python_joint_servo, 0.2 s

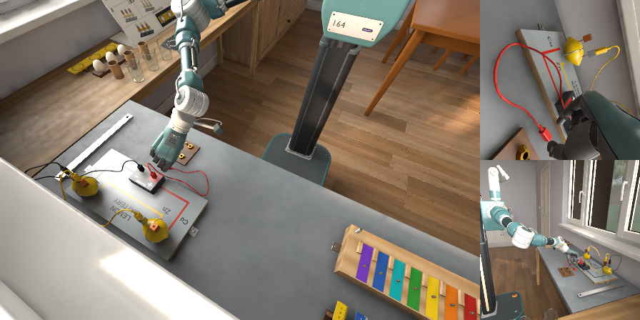R joints 46 62 -69 96 23 -53 33, 575 -360 38, 9 -46 -89, 98 21 -1, 15, tips 15 25 124, 15 68 125, 6 43 74, -10 40 66, -22 39 59. Torso joints 654. Base. Camera 829 17 636, -51 -24 -83, -44 90 1
arm.servo_j([0.805, 1.081, -1.207, 1.679, 0.403, -0.933, 0.583])
arm.gripper.move(0.015)
arm.move_thumb(0.015, 0.025, 0.124)
arm.move_index(0.015, 0.068, 0.125)
arm.move_middle(0.006, 0.043, 0.074)
arm.move_ring(-0.010, 0.040, 0.066)
arm.move_little(-0.022, 0.039, 0.059)
torso.move(0.654)
base.move(0.000, 0.000, 0.000)

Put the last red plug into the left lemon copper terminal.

arm.servo_j([0.797, 1.075, -1.208, 1.664, 0.396, -0.913, 0.585])
arm.move_ring(-0.010, 0.040, 0.065)
arm.move_little(-0.021, 0.040, 0.059)
